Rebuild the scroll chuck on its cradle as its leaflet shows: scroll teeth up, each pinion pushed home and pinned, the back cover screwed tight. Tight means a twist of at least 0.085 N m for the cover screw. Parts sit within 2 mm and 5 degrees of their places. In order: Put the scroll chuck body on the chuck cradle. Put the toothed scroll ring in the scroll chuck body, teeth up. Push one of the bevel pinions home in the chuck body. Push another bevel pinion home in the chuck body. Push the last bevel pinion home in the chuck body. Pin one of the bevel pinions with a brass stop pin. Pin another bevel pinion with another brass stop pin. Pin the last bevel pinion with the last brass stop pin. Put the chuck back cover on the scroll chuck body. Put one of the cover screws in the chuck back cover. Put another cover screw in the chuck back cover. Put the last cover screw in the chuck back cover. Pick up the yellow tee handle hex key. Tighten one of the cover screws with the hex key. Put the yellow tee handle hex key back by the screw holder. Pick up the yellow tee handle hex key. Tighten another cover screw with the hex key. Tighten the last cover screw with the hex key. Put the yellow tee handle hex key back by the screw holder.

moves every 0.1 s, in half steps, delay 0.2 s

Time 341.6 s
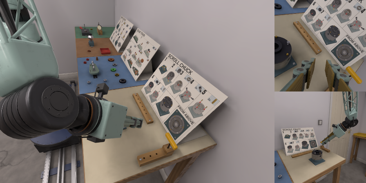C538 R505602330548572551587471460031e410465359

R554496487470474512500
R553498488467476512500
R553498488467476512504
R552498490467474512500
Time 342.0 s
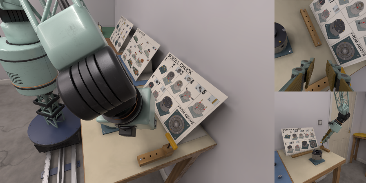C538 R516600326532585543595473483035e421469365

R553500488467474512500
R552500490470474512500
R552498490470474512500
R549502490469474513500
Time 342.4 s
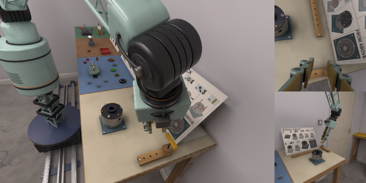C538 R527600323517595528598481507039e432474373

R549504490468476511500
R540508491473480509500
R531514494478484508500
R520516498485490506500
